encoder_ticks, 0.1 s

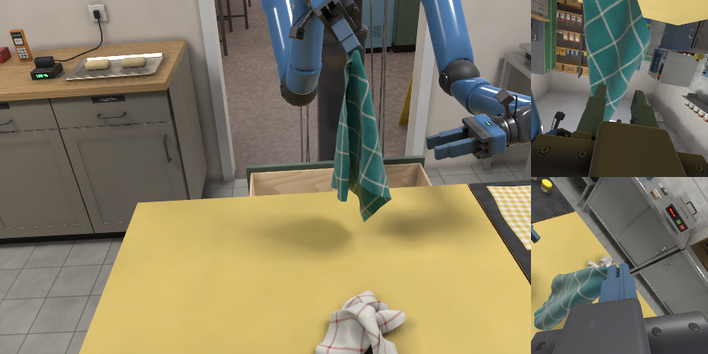R joints -14 31 134 4 -102 -54, 594 -69 1251, 85 29 -44, 53 -46 71, 2. L joints 12 30 71 82 -99 100, 622 106 1037, 8 -98 -17, 100 8 0, 33. Torso joints 680. Base. Camera 1492 -210 1547, -84 -4 -54, -1 100 -7
1887,2401,3576,2097,890,1433,2,2182,2394,2854,2977,926,3185,33,680,0,0,2048

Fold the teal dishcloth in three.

1876,2408,3573,2073,878,1531,2,2182,2394,2855,2977,926,3185,33,680,0,0,2048
